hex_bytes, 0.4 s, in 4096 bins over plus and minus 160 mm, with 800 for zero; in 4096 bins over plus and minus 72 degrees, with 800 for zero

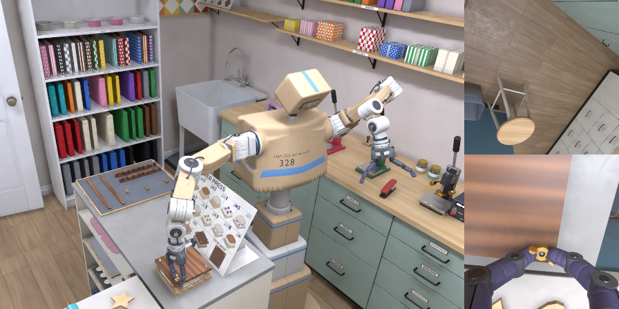R -142 1093 1061, 0 100 0, 66 0 -75, 11, tips 0 -14 146, 0 14 146. L 677 838 1379, 26 91 -33, 88 -36 -30, 126, tips 0 101 127, 0 -100 130. Base. Camera 2031, 3 48 88, 100 -5 0

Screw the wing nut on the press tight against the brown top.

7FA8008038037FF834FFF8008447E58007A47CA800800800800800800000800800800800800800800800800
